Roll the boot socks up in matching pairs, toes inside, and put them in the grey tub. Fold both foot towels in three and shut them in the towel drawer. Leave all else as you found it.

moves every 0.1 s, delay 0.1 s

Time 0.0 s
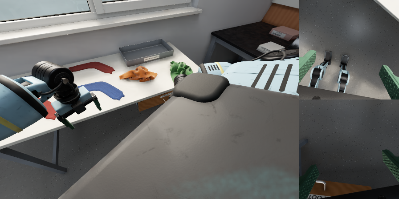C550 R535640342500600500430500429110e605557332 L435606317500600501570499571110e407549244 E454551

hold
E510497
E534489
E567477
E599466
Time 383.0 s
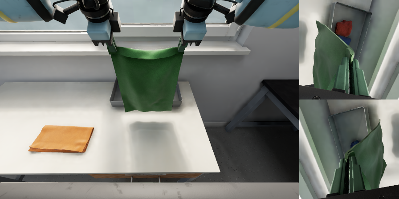C548 R528547355501588547499547412004e594515294 L469547356500589546501454589004e403508292 E500548

R500515520 L499515520
R500512519 L500511519
R500511514 L500512513
R500510508 L500511508
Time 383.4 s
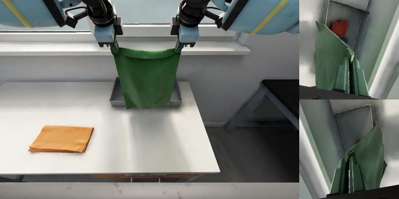C548 R528552364501588547499547412004e591518297 L469551364500588547501453588004e406511295 E500548

R500509505 L500509506
R499510504500499500500 L500509504
R500511497499499500500 L500511497
R500512490499500500500 L500513490499500500500
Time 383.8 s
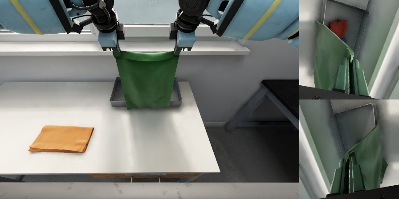C548 R528557367500589547500547411004e590522298 L469557367500588547501453588004e406514296 E500548

R501512486498500500500 L500513485497500500500
R500514484497500500500e506502498 L500513484
R500517481497500500500e508502497 L500516482497500500500
R500519479497500500500 L500519479496499500500
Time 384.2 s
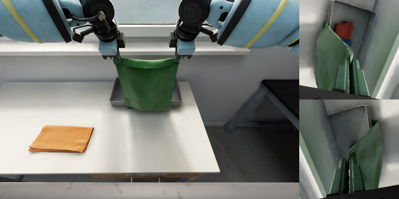C548 R528562362500590544499544410004e593523298 L469562362500590545501455590004e404515296 E500548

R500521477496500500500 L500522477496499500500
R501520477496499500500 L500520477497500500500
R501520476496499500500 L500520477496500500500
R500521476496500500500 L500520477496500500500
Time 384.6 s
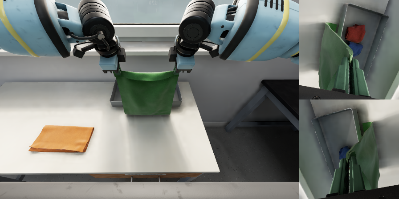C548 R528572351500592539500539408004e598527296 L469572352500592540501460592004e400518295 E500548

R500520477496500500500 L500521477496500500500
R500521477496500500500 L500521476496500499500
R500522476496500499500 L500522475496500500500
R500523474495500499500e505506499 L500523474495500500500
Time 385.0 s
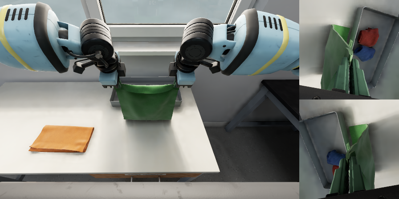C548 R528581341500594534499534406004e600531296 L469581341501594534501466594004e397522295 E500548

R500524473495500500500e505507499 L500524474495500500500e497506500
R500524473495500500500e505509499 L500524473495500500500
R500524473495500500500 L501523473495500500500
R500524474495500500500 L501524473495500500500
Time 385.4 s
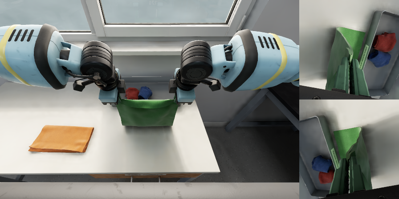C548 R528590331500596529499529404004e602533295 L469590331500596529501471596004e396524295 E500548

R501524474495500500500 L500525474494500500500
R501523474495499500500 L500524474495500500500
R500523473494499500500 L500523473495500500500
R500524473494500500500 L500524473495500500500
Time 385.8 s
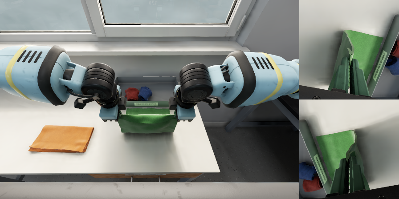C548 R528602318500598521500521402004e603541295 L469602318500598521501479598004e395530296 E500548

R500523475495500500500 L500523476495500500500
R500522478496500500500e500510500 L500522477495500500500
R500522479496500500500 L500521478496500500500
R500522478496500500500 L500522479496500500500e502510502
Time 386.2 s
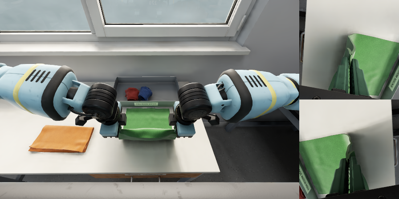C548 R528612308500599515500515401004e603546295 L469612308500599514501486599004e395536297 E500548

R500522478496500500500 L500522479496500500500
R500521479496500501500 L500521478496500500500
R500522478495500500500 L501522478496500499500
R500521479496500500500 L501521478496500500500
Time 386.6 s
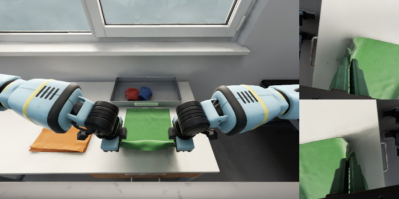C548 R528621300500600510500510400004e603551295 L469621300500600510501490600004e396541298 E500548

R500521478496500500500 L500521479496500500500
R500520479496500500500 L499520480496500500500
R500512487 L500513487
hold
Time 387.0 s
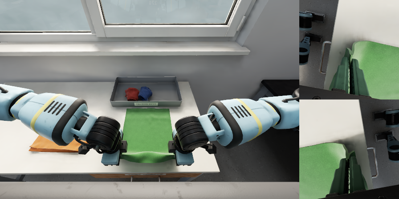C548 R527630290500600503500503400004e602559294 L469630290500600503501497600004e397549298 E500548

L500500500
hold
hold
hold
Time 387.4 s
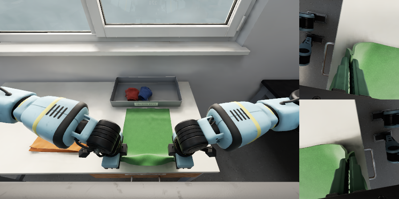C548 R528631289500600503500503400004e602559294 L469631290500600503501497600004e397549298 E500548

R501500493497500500500 L499500493497500500500e500498501
R503501486495500500500 L498500485495500500500e499499500
R503501483494500500500 L498500482494500500500e499502499
R503500485494500500500 L498500486494500500500e498501498
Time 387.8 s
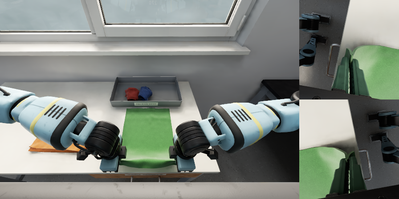C548 R528631285500600498500498400004e603559294 L468631285500600498501502600004e397548298 E500548

R502498501492500500500 L499498501491500500500
R500495519490500500500 L500495519490500500500
R500494528489500500500 L500494528489500500500
R500495529489500500500 L499495528489500500500
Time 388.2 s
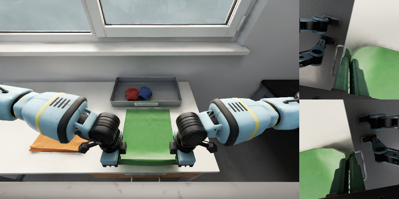C548 R529629290500599484499484401004e604558294 L468629290500599484501516599004e396547298 E500548

R500501527488500500500 L499501526488500500500
R499509525487500500500 L500509525487500500500
R500513525487500500500 L500513526486500500500
R500514526487500500500e481509508 L500513526487500500500
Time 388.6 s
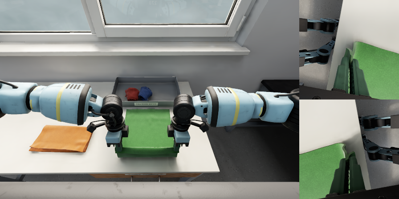C548 R529632301499594466500466406004e599560296 L468632302500594465501535594004e400551299 E500548

R500517523487500500500 L500516522488500500500
R500519519488500499500 L500519518488500500500
R500520517489500500500 L500520517488500500500
R500521516489500500500 L500520516489500500500
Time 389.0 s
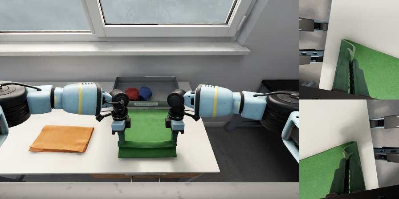C548 R529639310499586449500449414004e590566298 L468639310500586449501551586004e409560301 E500548

R500518512491500500500 L500518512491500500500
R500515508493500499500 L499516508493500500500
R500514506494500499500 L499514506493500500500
R500513504494500500500 L500513504494500500500
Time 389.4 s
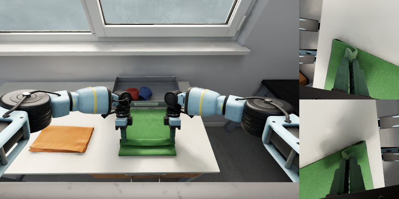C548 R529646314499580439499439420004e582571299 L468646314500579439501561579004e416566302 E500548

R500508503496500500500 L500508503496500500500
hold
hold
hold
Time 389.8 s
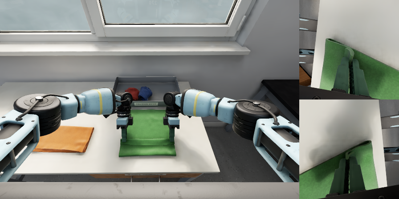C548 R529648315499577436499436423004e577574299 L468648315500576435501565576004e421570302 E500548

hold
hold
R501500502 L500500502501500501500
R501500505501500500500 L500500505502500501500
R500500506502499500500 L501500506502500501500
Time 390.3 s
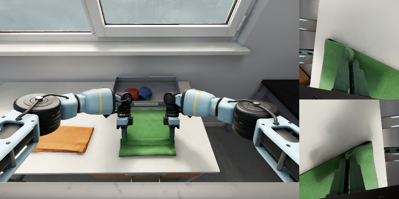C548 R529648316499577436499436423004e576574299 L468648316499577437500563577004e421569302 E500548

R500500505503499500510 L500500505502500500510
R500499502502500500505 L500499503502500500505
R500499499500500500511 L500498500501500500514
R500498497500500500500 L500498497
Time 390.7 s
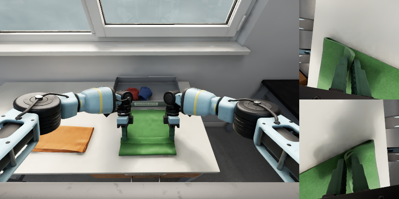C548 R529648317500579439500439421008e577574299 L468648318499579439500561579009e421569302 E500548

R500497495500500500516 L500497496500500500515
R500495495 L500496495
R500496495500500500510 L500496495500500500511
R500496496 L500496495
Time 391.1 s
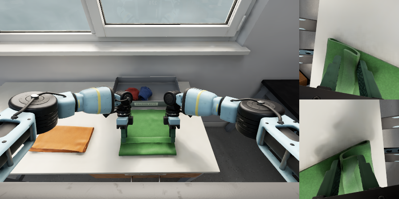C548 R529647315500579439500439421040e579573299 L468646315499579439500561579040e419567302 E500548

R500496497 L500496496
R500497502 L500497503
R500498509e493496503 L500498509
R500498512 L500499512
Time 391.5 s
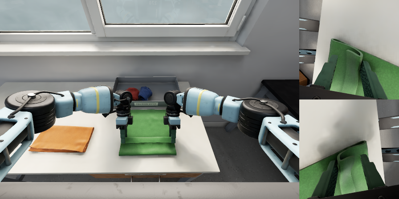C548 R529645315500579439500439421040e580572299 L468645316499579439500561579040e418567302 E500548

R500498512 L500499512
R500499512 L500499512
R500498512501500500507 L500497512501500500507
R500493510506500500500 L500493509506500500500
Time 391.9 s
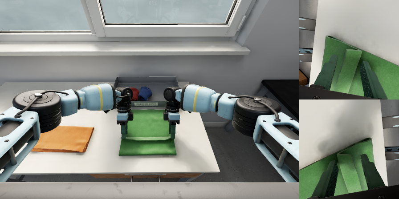C548 R529644321500579439500439421047e575571300 L468644322499579439500561579044e423567303 E500548

R500488507511500500507 L500488507511500500510e484479502
R500484505514500500500 L500484506514500500500
R500485507514500500496 L500484507514500500496
R499490518515500501500 L500490517515500500500
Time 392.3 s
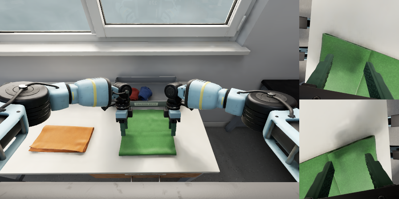C548 R529639324500589455500455411051e583565301 L468638325499589455500545589054e415558304 E500548

R498496530516500501494e503487503 L501496530516500500491
R498498535516500500500e498488504 L501499535516500500500
R498498536517500500496e497491503 L501498536517500500487
R497498535517500500500e498493501 L501497535517500500500
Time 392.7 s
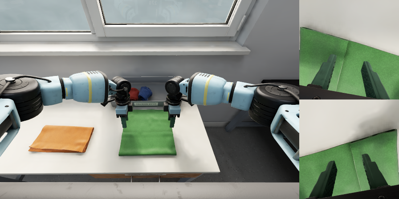C548 R529637338500597477500477403041e583560302 L469637338500597478500522597041e415554304 E500548

R498497535517501500495e497493502 L501497535517501500495
R498498535517501500500 L501498535517501501500
R498497533516500501500 L501497534516500500500
R499498521510499500500 L500498521510500500500
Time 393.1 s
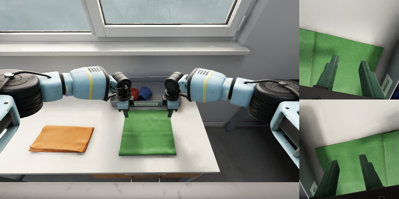C548 R528636353500600502500502400036e582558302 L469636353499600502501498600036e417551305 E500548

R500499507504500500500 L499499507504500500500
hold
hold
R501513507498500500500 L499514506498500500500
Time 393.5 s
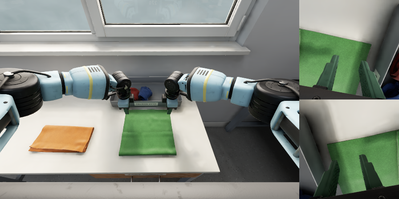C548 R528635355500600506500506400036e582558303 L469635355499600506501494600036e416551305 E500548

R501527514497500500500 L498527513497500500500
R500534516496500500500 L497533516496500500500
R501530516497500500500 L497529516497500499500
R501521509498500500500 L499521509
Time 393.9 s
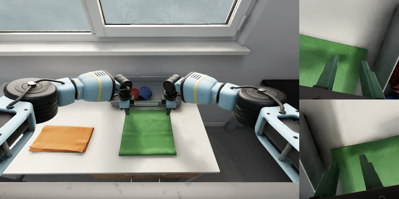C548 R528646360500600501500501400036e574564302 L468646361500600501501499600036e423559305 E500548

R500512503 L500513503500500500500
R500508501 L500508500
R500508500 L500508499
R500505500
